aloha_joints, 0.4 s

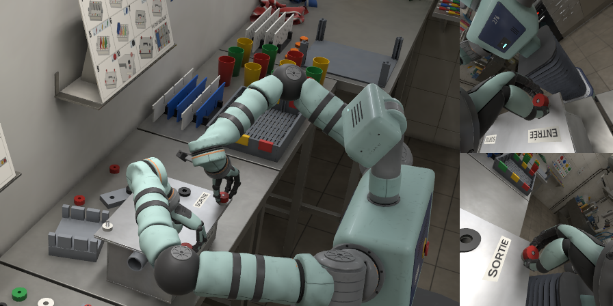R joints 119 39 -102 97 -112 133 -44, 433 -115 161, 1 0 -100, -37 -93 0, 23, tips 13 21 104, 21 57 105, 5 56 105. L joints 91 51 -69 89 -91 120 43, 433 116 161, 0 0 -100, 92 40 0, 23, tips 13 -20 104, 20 -55 106, 5 -56 105. Torso joints 227. Base. Camera -36 1379 1256, 25 -81 -53, -93 -36 11
[1.587, 0.887, -1.209, 1.556, -1.591, 2.100, 0.752, 0.28, 0.013, -0.020, 0.104, 0.020, -0.055, 0.106, 0.005, -0.056, 0.105, 2.084, 0.679, -1.774, 1.687, -1.950, 2.314, -0.767, 0.28, 0.013, 0.021, 0.104, 0.021, 0.057, 0.105, 0.005, 0.056, 0.105, 0.227, 0.000, 0.000, 0.000]

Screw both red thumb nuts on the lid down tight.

[1.893, 0.729, -1.600, 1.491, -1.787, 2.399, -0.226, 0.10, 0.014, -0.037, 0.100, 0.019, -0.046, 0.103, 0.005, -0.046, 0.102, 1.850, 0.746, -1.542, 1.484, -1.785, 2.405, -0.127, 0.09, 0.015, 0.038, 0.100, 0.019, 0.047, 0.103, 0.005, 0.048, 0.102, 0.228, 0.000, 0.000, 0.000]
